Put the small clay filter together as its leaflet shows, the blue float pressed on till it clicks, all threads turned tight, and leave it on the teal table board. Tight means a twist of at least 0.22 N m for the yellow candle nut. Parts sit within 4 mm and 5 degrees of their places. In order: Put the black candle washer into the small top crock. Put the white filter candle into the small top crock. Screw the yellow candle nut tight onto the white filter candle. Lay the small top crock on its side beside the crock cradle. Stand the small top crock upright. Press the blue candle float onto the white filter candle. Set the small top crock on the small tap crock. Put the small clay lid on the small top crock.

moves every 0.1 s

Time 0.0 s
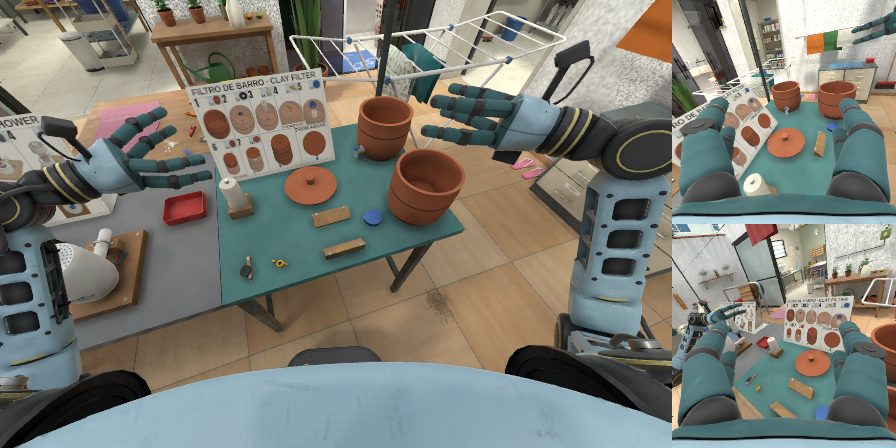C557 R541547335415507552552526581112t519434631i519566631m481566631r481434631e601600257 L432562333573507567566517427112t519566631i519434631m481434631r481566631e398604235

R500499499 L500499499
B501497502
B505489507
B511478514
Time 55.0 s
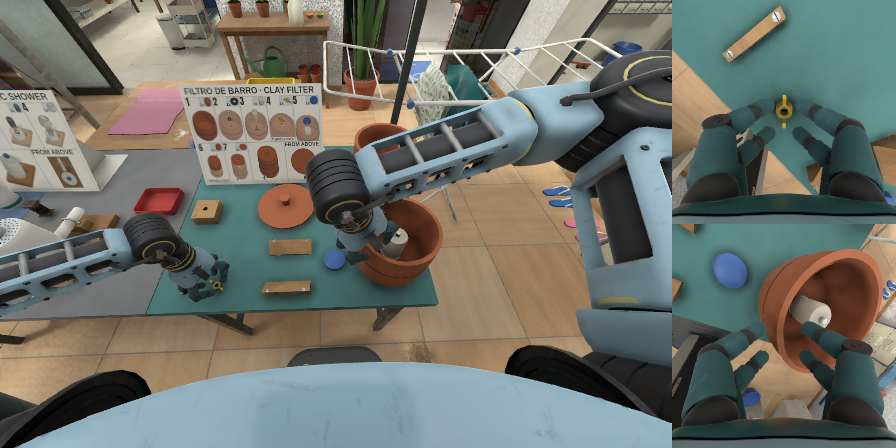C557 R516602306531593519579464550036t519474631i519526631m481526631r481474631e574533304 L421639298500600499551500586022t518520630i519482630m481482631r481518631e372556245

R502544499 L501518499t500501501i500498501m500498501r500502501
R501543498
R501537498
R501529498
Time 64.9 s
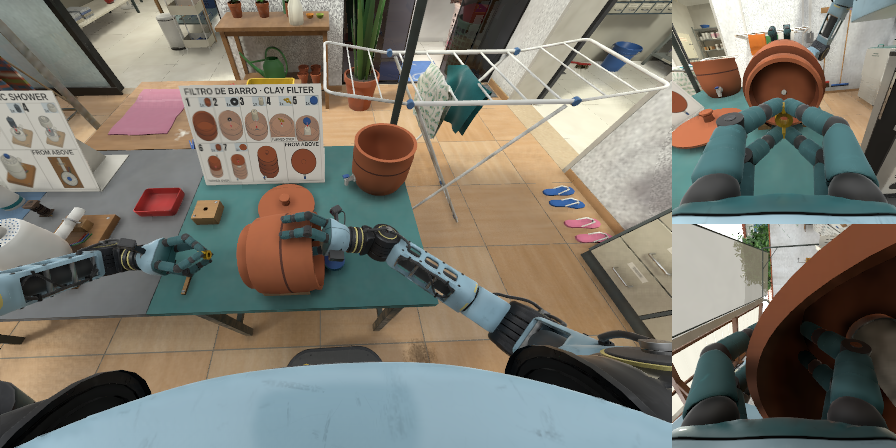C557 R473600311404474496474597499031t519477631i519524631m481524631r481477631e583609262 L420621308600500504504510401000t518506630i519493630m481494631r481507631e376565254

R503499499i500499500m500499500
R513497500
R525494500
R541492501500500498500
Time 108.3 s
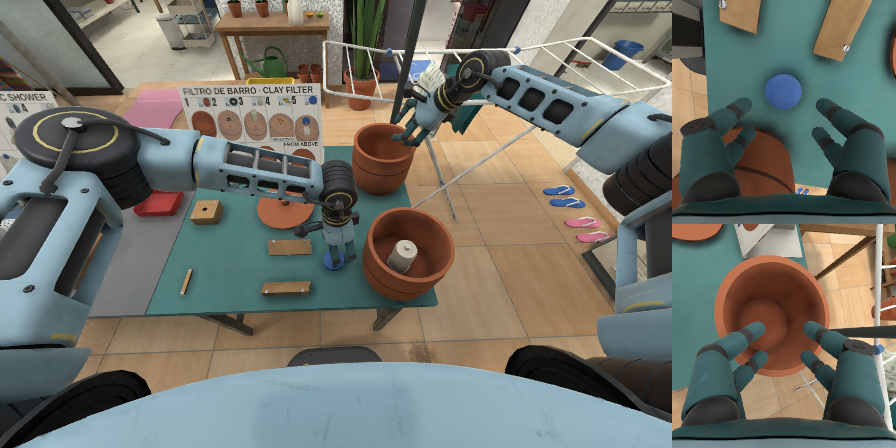C557 R545592388461582542520463591039t519473631i519528631m481527631r481473631e597546294 L499626316500600500470500595066t518541631i519459631m481459631r481541631e428544301

hold
L498508498
L496518497
L495527497
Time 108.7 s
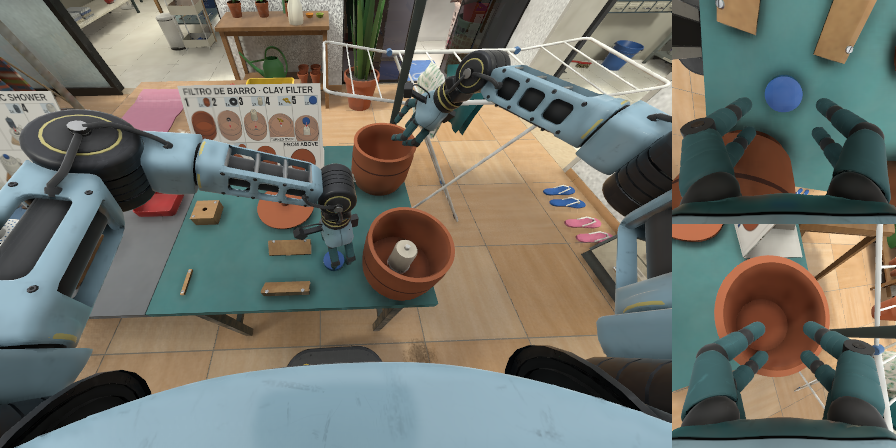C557 R545592388461582542520463591039t519473631i519528631m481527631r481473631e597546294 L499629316500600500470500595066t518541631i519459631m481459631r481541631e428545301

L495531497
L495531497500500500500
L497530497
L497526498
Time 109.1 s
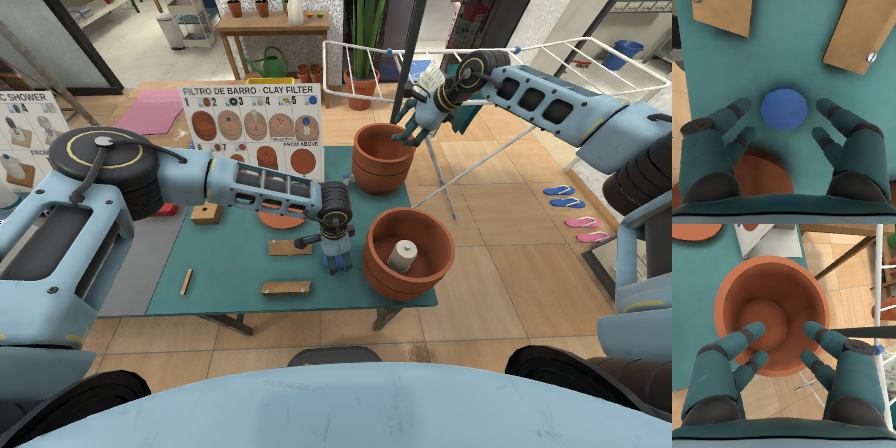C557 R545592388461582542520463591039t519473631i519528631m481527631r481473631e597546294 L498637315500600500470500595066t518541631i519459631m481459631r481541631e429551301

L499521498500500500500
L499513499
hold
L499502499
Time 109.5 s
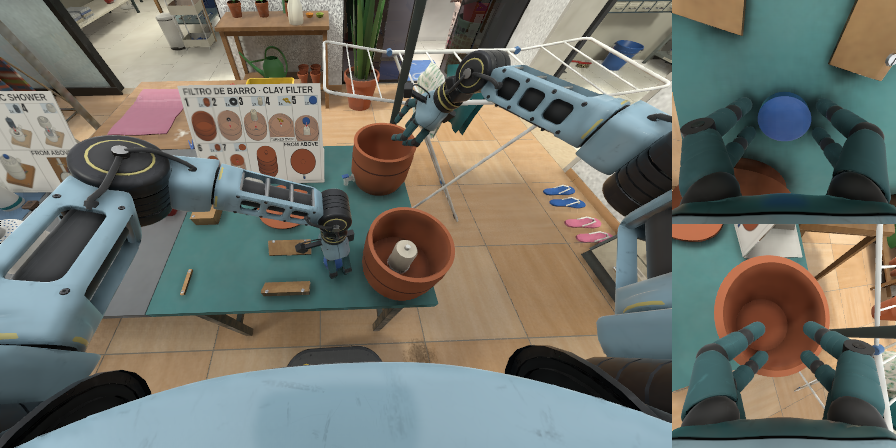C557 R545592388461582542520463591039t519473631i519528631m481527631r481473631e597546294 L497643315500600499470500595066t518541631i519459631m481459631r481541631e430554301

hold
hold
hold
Lt500494500i500506500m500506500r500493500
Lt500488500i500512500m500513500r500487500
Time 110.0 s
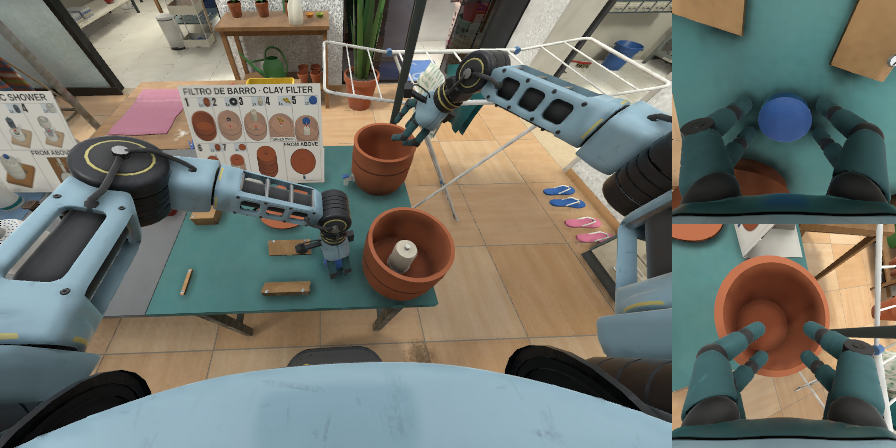C557 R545592388461582542520463591039t519473631i519528631m481527631r481473631e597546294 L497643315500600500470500595065t518540631i519459631m481459631r481541631e430554301

Lt500488500i500512500
Lt500488500i500512500m500512500r500488500
Lt500496500i500505500m500504500r500496500
Lt500490497i500516496m500517496r500484496
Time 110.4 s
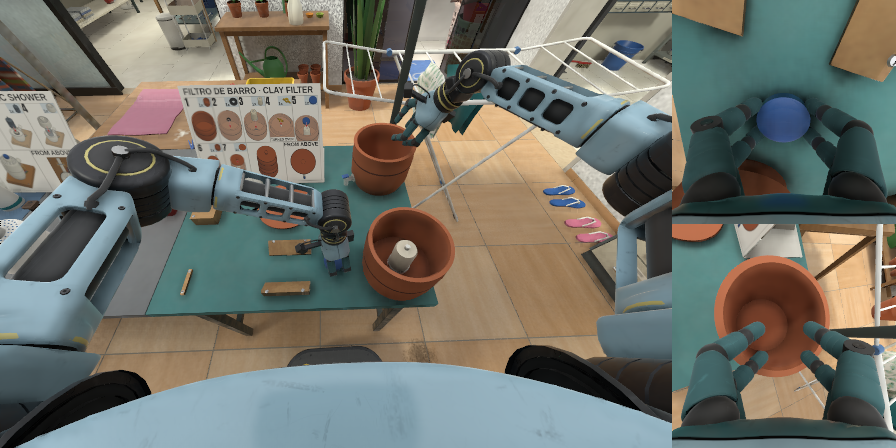C557 R545592388461582542520463591039t519473631i519528631m481527631r481473631e597546294 L497643315500600500470500595044t519529631i519469631m481469631r481530631e430554301

Lt500479492i500533487m500534487r500468488
Lt500471488i500543479m500544478r500458479
L499499499m500543479r500459480
L499496499t499474490
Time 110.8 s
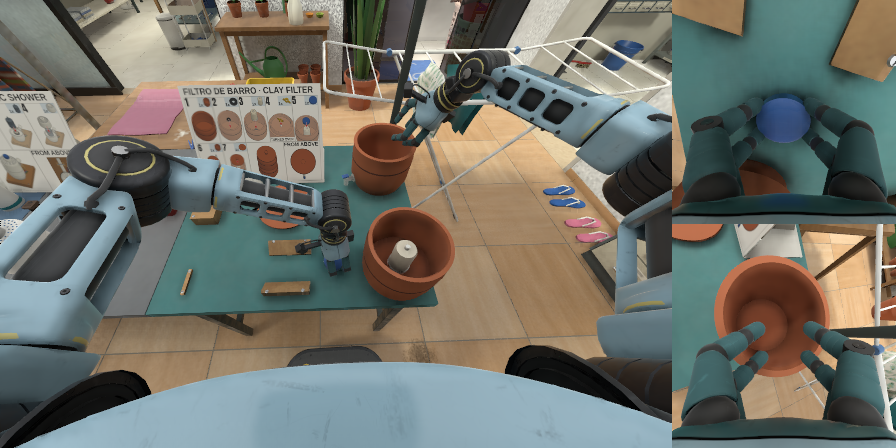C557 R545592388461582542520463591039t519473631i519528631m481527631r481473631e597546294 L497643315500600500470500595039t519526630i519472631m481471631r481527630e430554301

L499491499
L499479499502500499500
L499467499504500497500
L498450498510500493500
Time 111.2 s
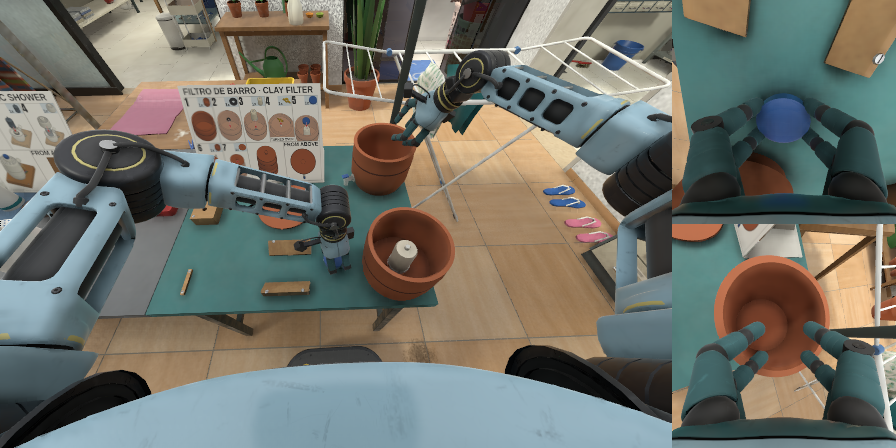C557 R545592388461582542520463591039t519473631i519528631m481527631r481473631e597546294 L497638315501600501470499595039t519526630i519472631m481471631r481527630e429551301

L498437498516500489500
L498427497517500488500
L499422497515500489500
L501419497
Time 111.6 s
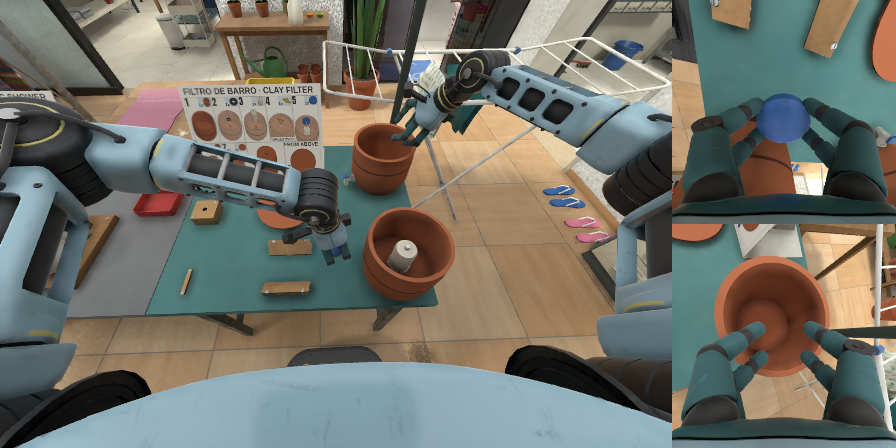C557 R545592388461582542520463591039t519473631i519528631m481527631r481473631e598546294 L497617315512598518469487594039t519526630i519472631m481471631r481527630e418539298

L507420498e491462488
L523428496500500498500
L541440493498501498500
L559459490497501498500
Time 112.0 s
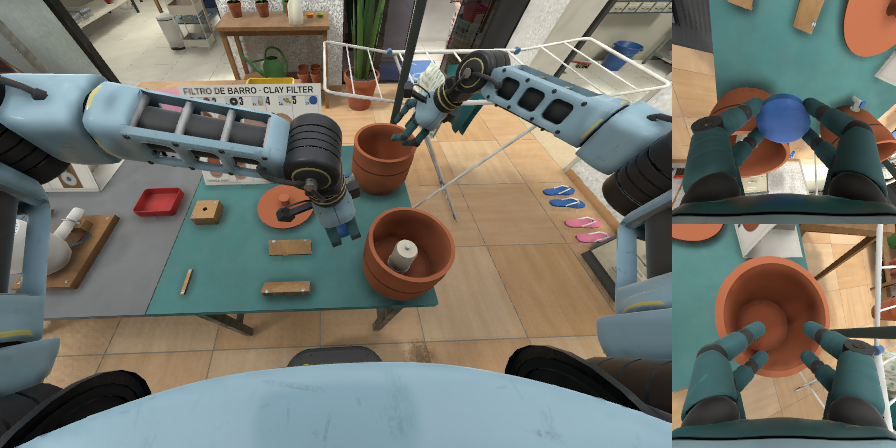C557 R545592388461582542520463591039t519473631i519528631m481527631r481473631e598546295 L503594315516596521469485594039t519526630i519472631m481472631r481527630e419529296

L571475489495501499500
L576488489491500504500
L575494489487500509500
L567497489485500513500
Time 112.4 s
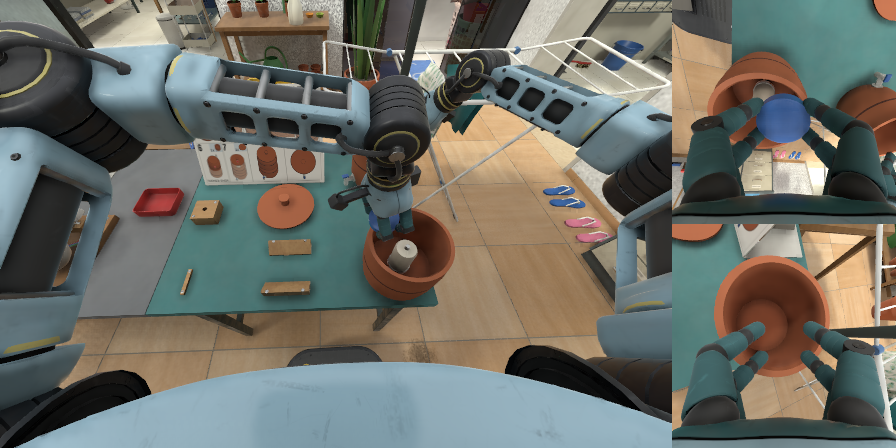C557 R545592388461582542520463591039t519473631i519528631m481527631r481473631e597546294 L525588312513598513469492595039t519526630i519472631m481472631r481527630e442527298

L556498490486500514500
L537499492490500510500
L519500494
hold
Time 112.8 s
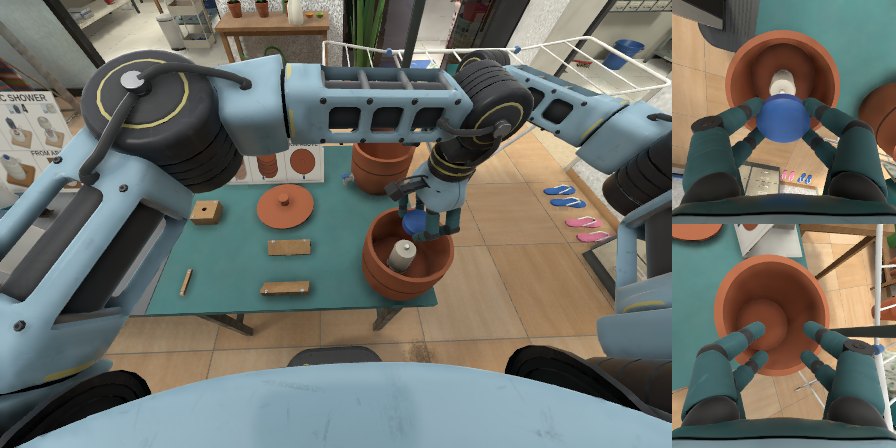C557 R544592388461582542520463591039t519473631i519528631m481527631r481473631e597546295 L538588309500600499470500595039t519526630i519472631m481472631r481527630e463531295

hold
hold
hold
L500512499
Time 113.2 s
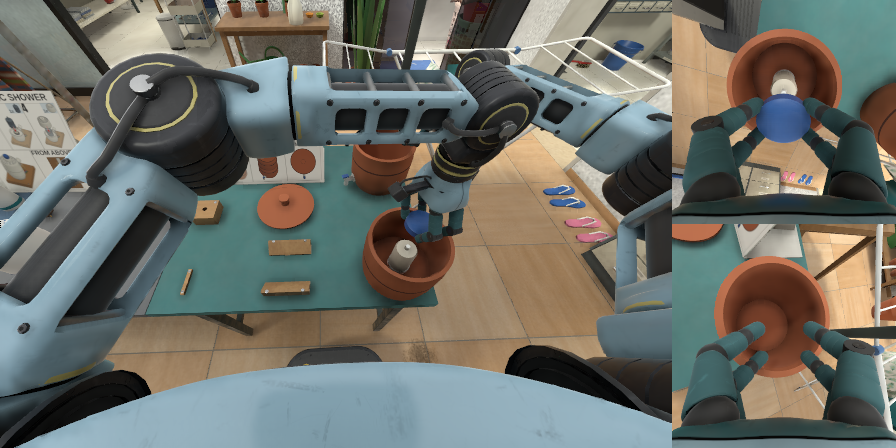C557 R544592388461582542520463591039t519473631i519528631m481527631r481473631e597546294 L539588309500600499470501595039t519526630i519472631m481472631r481527630e464531294

L499525499501500499500
L499537499
L498541499
L499541499
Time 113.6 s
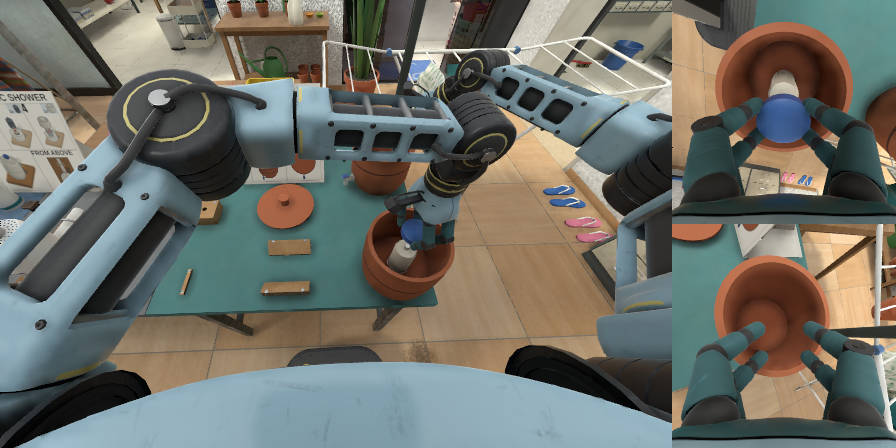C557 R544592388461582542520463591039t519473631i519528631m481527631r481473631e597546295 L539597309500600500470500595039t519526630i519472631m481472631r481527630e464535296

L499538499
L499531499
L499522499
L498513499
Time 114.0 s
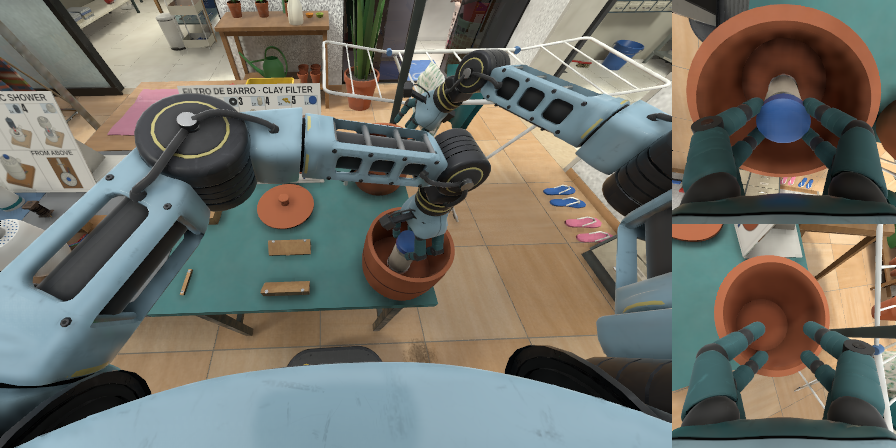C557 R544592388461582542520463591039t519473631i519528631m481527631r481473631e597546294 L539608309500600500470500595039t519526630i519472631m481472631r481527630e464540296

hold
L499502499t499475491i501541480m501542479r501460480
Li501541480m501542479r501460480
Li501541480m501542479r501460480
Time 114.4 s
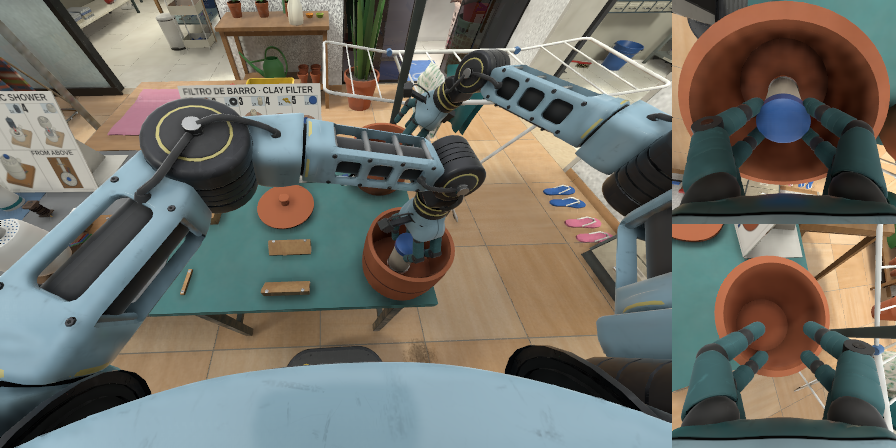C557 R544592388461582542520463591039t519473631i519528631m481527631r481473631e597546295 L539610309500600500470500595039t519526630i519472630m481472631r481527630e465540296

Li501541479m501542478r501460480
Li501541479m501542478r501460480
L499502499i501541479m501542478r501460480
L499503499i501541480m501542479r501460480
L499505499i501541480m501541479r501460480
L499506500i502541480m502541479r502460480
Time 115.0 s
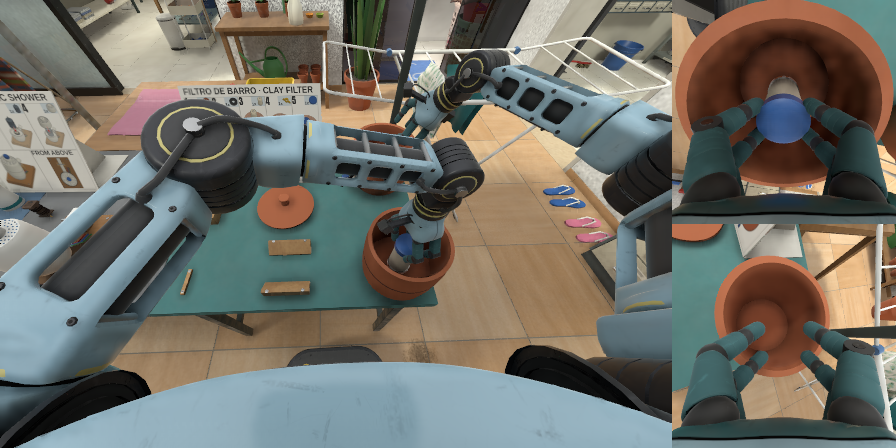C557 R544592388461582542520463591039t519473631i519528631m481527631r481473631e597546295 L539610309501600500470500595039t519526630i519472630m481472630r481527630e465541297

L499507500i502541480m502542479r502460480
L500508500i502541480m502541479r502460480
L500510500i502541480m502541479r502460480
L499511500i502541480m502541479r502460480
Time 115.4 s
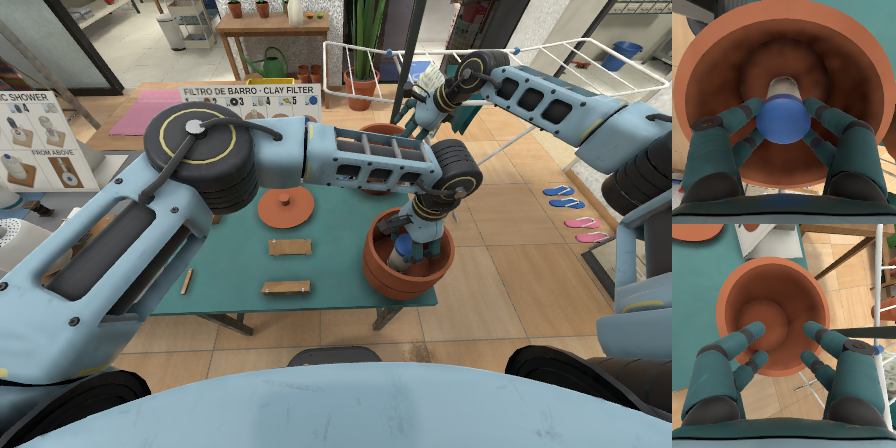C557 R545592388461582542520463591039t519473631i519528631m481527631r481473631e598546295 L540611310501600500470500595039t519526630i519472630m481472630r481527630e465541297

L500510500t499474490m500541480
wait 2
R500500500 L500506500
L500503500
L500500500
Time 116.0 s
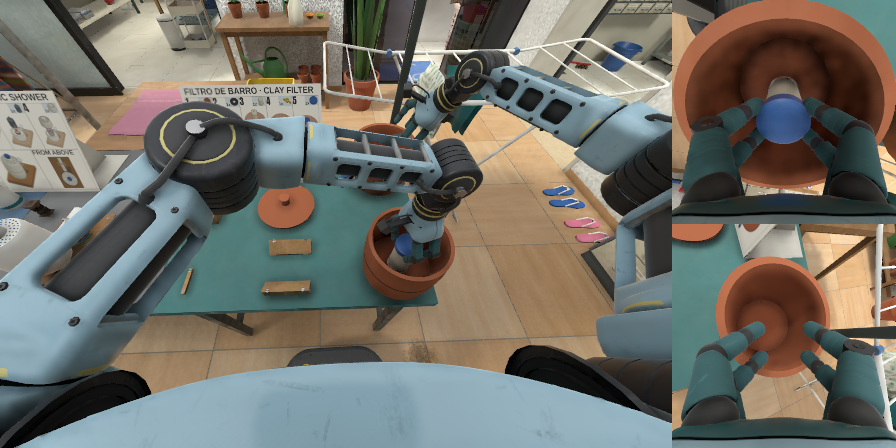C557 R545592388461582542520463591039t519473631i519528631m481527631r481473631e597546295 L540611310501600500470500595038t520526630i519472630m481472630r481527630e465541297

L500498500
L500497500
L500496500
hold
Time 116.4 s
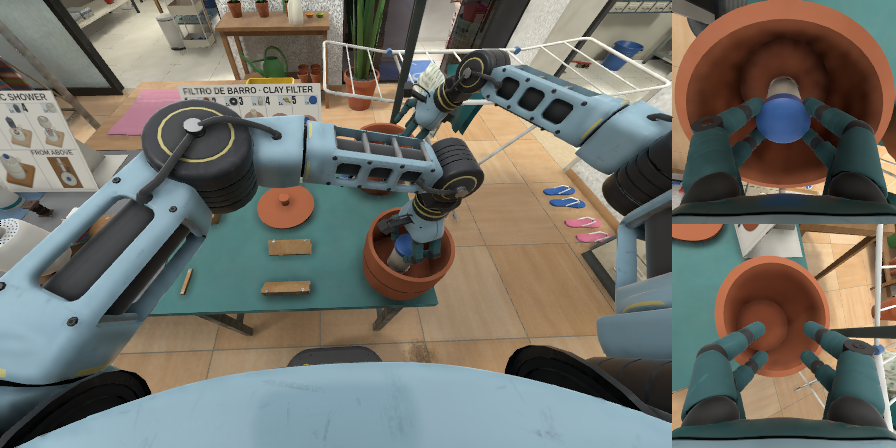C557 R545592388461582542520463591039t519473631i519528631m481527631r481473631e597546295 L539610309501600500470500595039t520526630i519472630m481472630r481527630e465541297

L500496500
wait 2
Rt500503499i500496499m500497499r500503499 L499497499t499486496i500523493m500523493r500478493
Rt500506498i500491498m500491498r500508498 L499498499t500499500i500499500m500501500r500499500
Rt500502500i500497500m500497500r500502500 Lt500502500i500498500m500498500r500502500
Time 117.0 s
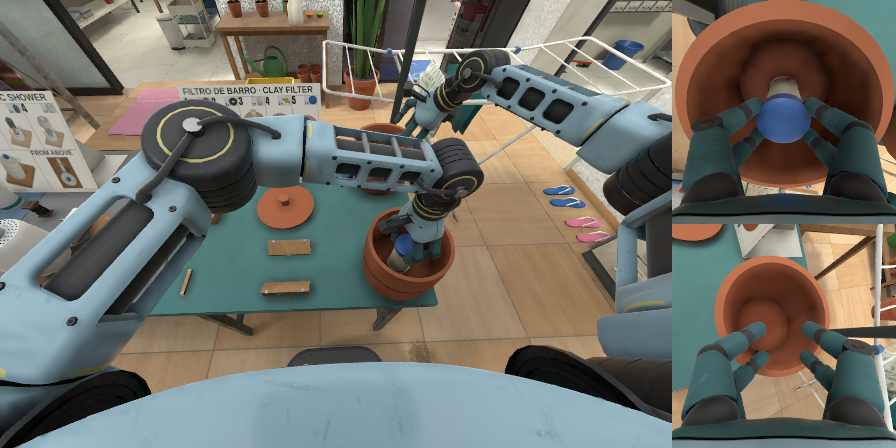C557 R544592388461582542520463591033t519475630i519525631m481525630r481475630e597545294 L539610309501600500470500595041t520527630i519471631m481471631r481528630e465541296

Rt500499501i500501501m500501501r500499501 Lt500504500i500496500m500496500r500504500
Ri500504501 Lt500508500i500493500m500493500r500508500
Rr500497501 L499497499t499509501i500493500m500493500r500509500
Rt500499500 L500487500m500495500r500506500
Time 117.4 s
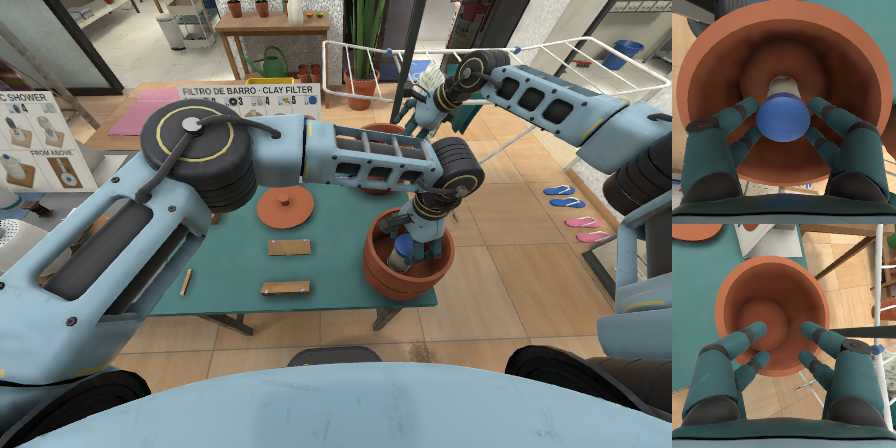C557 R544592388461582542520463591035t519475631i519525631m481525631r481475631e597546294 L539610309501600500470500595054t520535630i519465631m481465631r481534631e464540296

R498499496 L498474501501500500500t499502500i500498500m500498500
R495499481498504498500 L490457503505499497500t499500500
R490499462496507495500e516485485 L477447505509498493500t500499500
R485499440494512493500e521480480 L455451509517497488500
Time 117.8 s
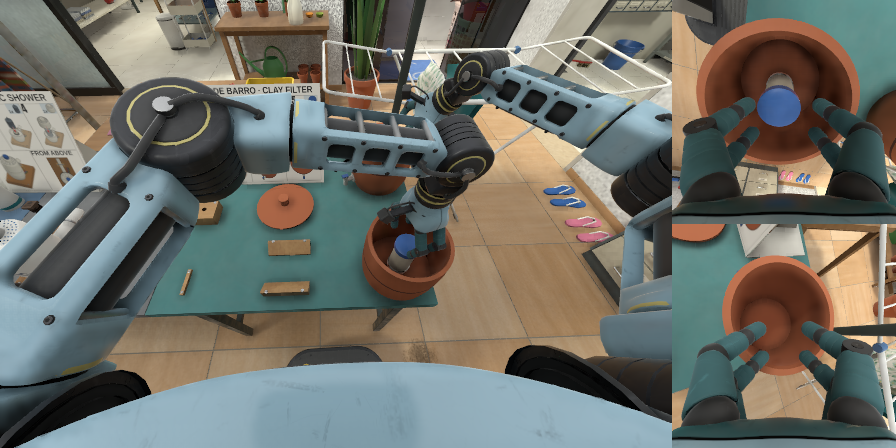C557 R543592384464583542522464591036t519474631i519526631m481526631r481474631e599544292 L537600310503600504469497595059t518537631i519462631m481463631r481537631e460534297

R481499425493514491500e521481479 L435463511522496486500
R479500416492516490500e518483480 L421477513524494487500
R479501413492517489500 L415487514522494492500
R480501412493518489500 L414493515516493499500
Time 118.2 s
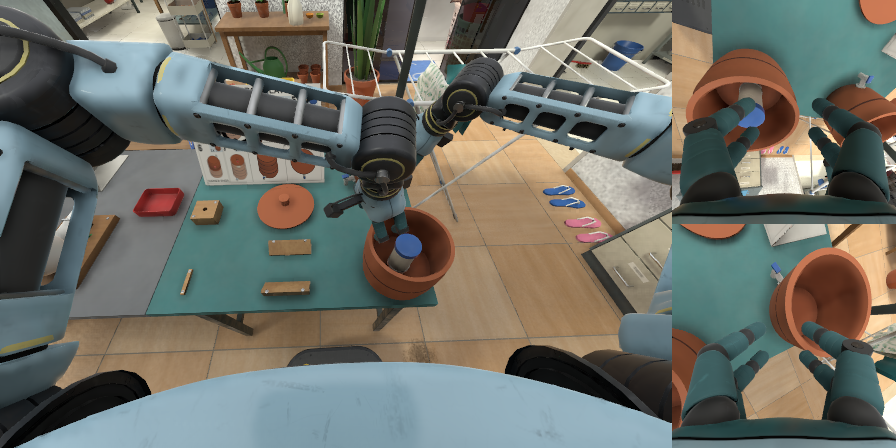C557 R538593360479589540533468589036t519474631i519526631m481526631r481474631e606538286 L517590316516595528462479590058t519537631i519462631m481463631r481537631e433524297

R481502412493519488500 L413495515510493505500
R481501412494519488500 L413496516506493509500
R480501412494519488500e481480513 L413496516504493511500e441497472
R479501412495519488500e472477519 L412496516503493511500e445499469
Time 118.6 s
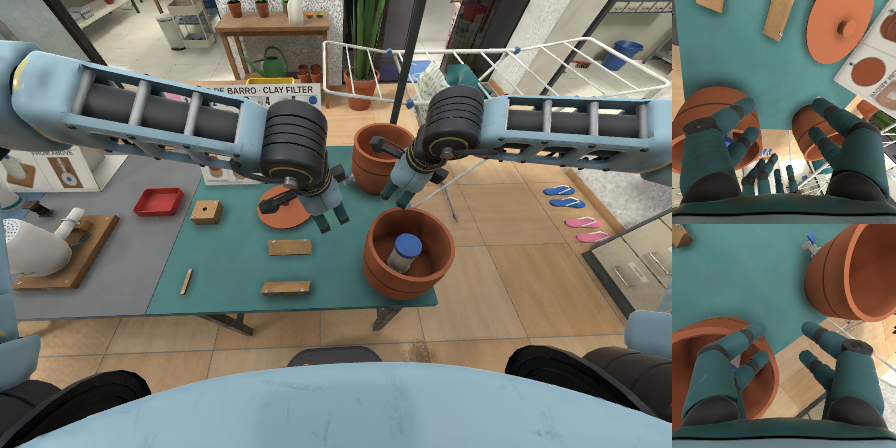C557 R532593333497593537547468582036t519474631i519526631m481526631r481474631e605534286 L490588322509592539458468585058t519537631i519462631m481463631r481537631e411522290

R480501412495519487500e461475524 L412496516502493511500e446503466
R481501414496518487500e451475527 L412496515501493510500e447508463
R482503419496517488500e444478528 L412496514501493509500e449513459
R485507431497515490500 L412496513500494508500e450517455
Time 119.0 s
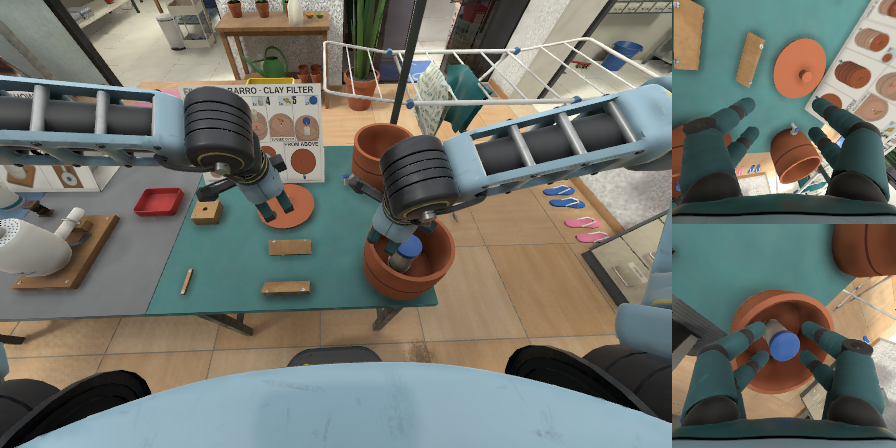C557 R527594307516593533558465573036t519474631i519526631m481526631r481474631e592526294 L463587327497591541455462581058t519537631i519462631m481463631r481537631e394523278

R489512446498512492500 L412496511500494507500e455520453
R494511465498508494500 L411496509499495506500e458524450
R497507481 L412496506498495504500e463527449
L413496502498495503500
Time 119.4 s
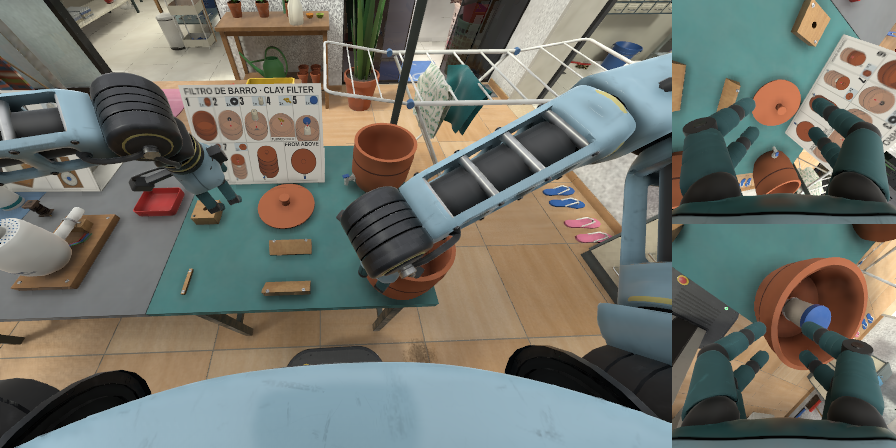C557 R524597294526592529563461568036t519474631i519526631m481526631r481474631e580524299 L436586331490591540453460579058t519537631i519462631m481463631r481537631e381530263

L417496499499495502500
R501500498 L425497497500495502500
L437497496502496502500
L458498496
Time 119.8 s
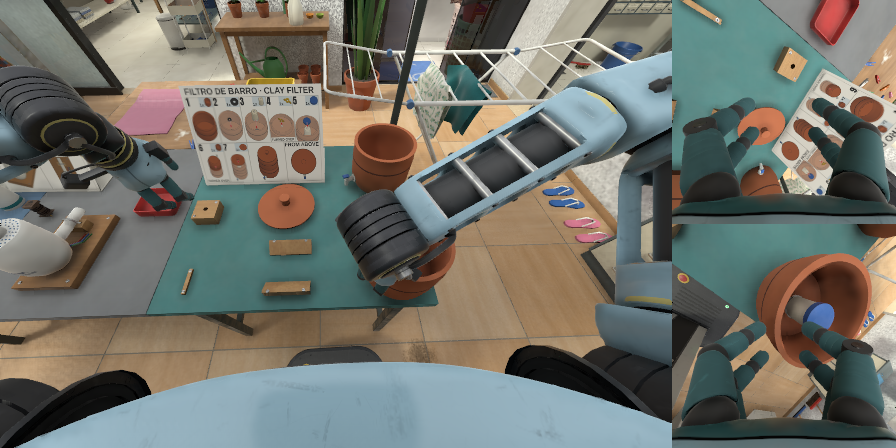C557 R524597293526592528563461568036t519474631i519526631m481526631r481474631e579524300 L412585331488591539450460577058t519537631i519462631m481463631r481537631e373540248

L477499497
hold
hold
hold
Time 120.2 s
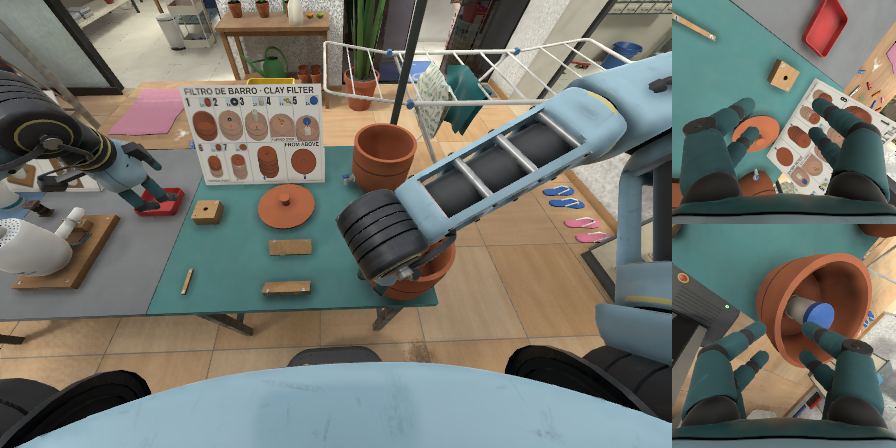C557 R524597293526592528563461568036t519474631i519526631m481526631r481474631e579524299 L406584330486590540450458576058t519537631i519462631m481463631r481537631e372543244

hold
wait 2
R502500499 L502499499
R503500499 L503499499
hold
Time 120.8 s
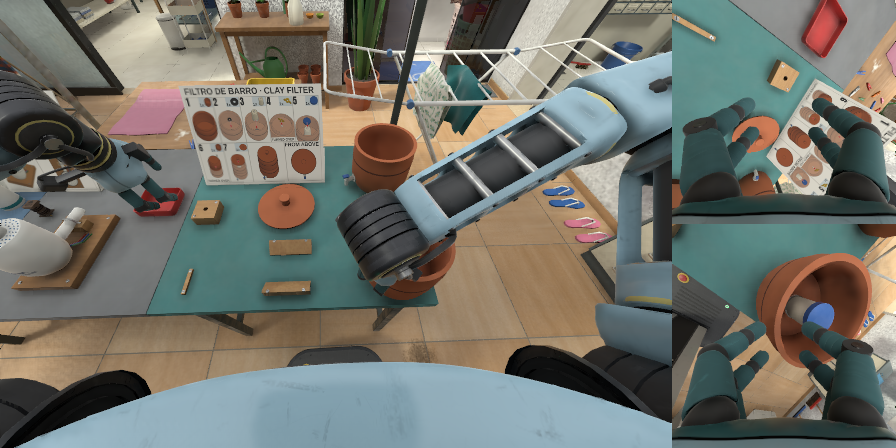C557 R524597293526592528563461568036t519474631i519526631m481526631r481474631e579524299 L406585330486590540450458576058t519537631i519462631m481463631r481537631e372543245

R503500499 L503499499
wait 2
L501499499
hold
R501503499
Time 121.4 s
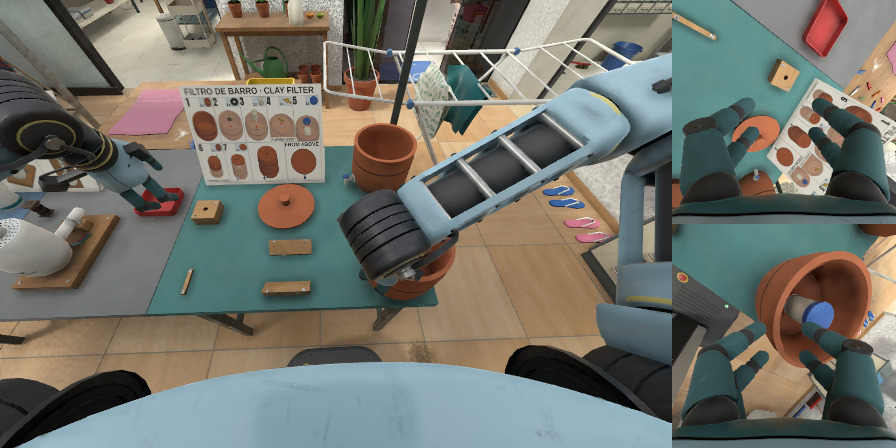C557 R525597293526592528563461568036t519474631i519526631m481526631r481474631e580524299 L406585330486590540450458576058t519537631i519462631m481463631r481537631e372543245

R501513499
R502525499
R502534499
R502538499
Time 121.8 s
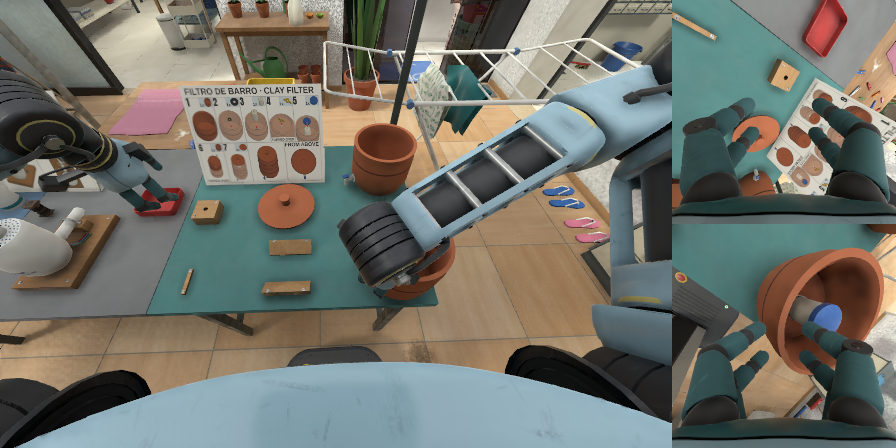C557 R525603293527592528563461568036t519474631i519526631m481526631r481474631e578527301 L406584330486590540450458576058t519537631i519462631m481463631r481537631e372543245

R501538499501499501500
R501536498
R501531498
R501523498
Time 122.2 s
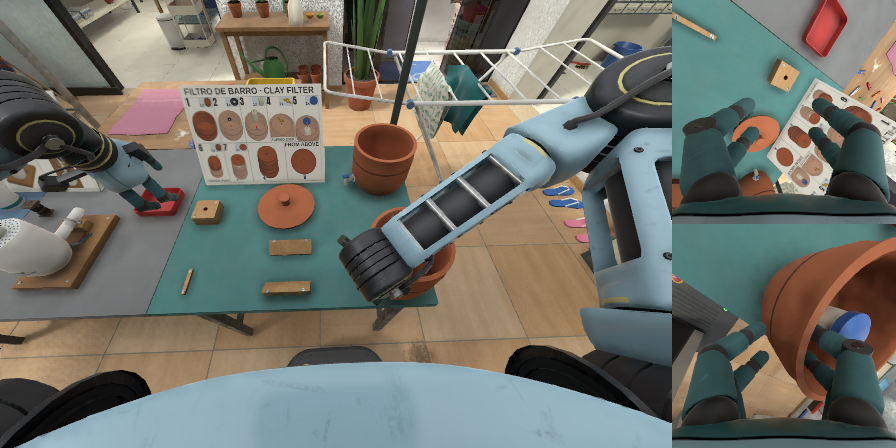C557 R525615293526592529562461568036t519474631i519526631m481526631r481474631e575533304 L406584330486590540450458576058t519537631i519462631m481463631r481537631e372543245

R501514499
hold
hold
hold
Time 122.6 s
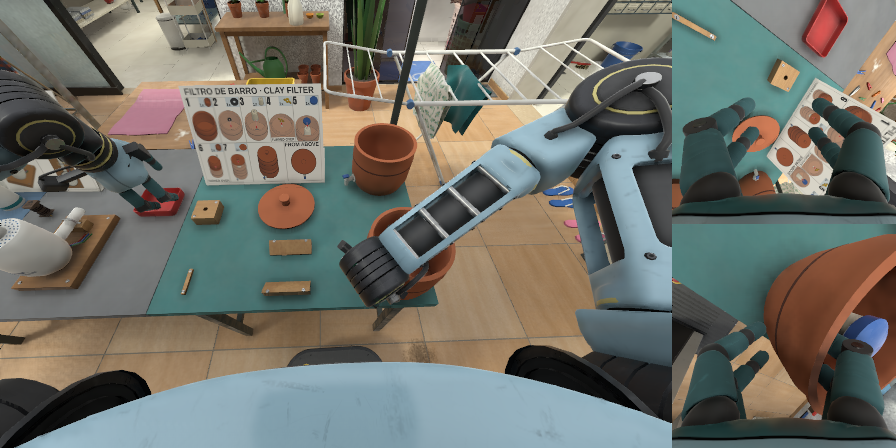C557 R525618293526592529562461568036t519474631i519526631m481526631r481474631e574535305 L406584330486590540450458576058t519537631i519462631m481463631r481537631e372543245

hold
Rt500505500i500495500m500495500r500505500
hold
Rt500505500i500495500m500495500r500505500
Rt500505500i500495500m500495500r500505500
Rt500505500i500495500m500495500r500505500
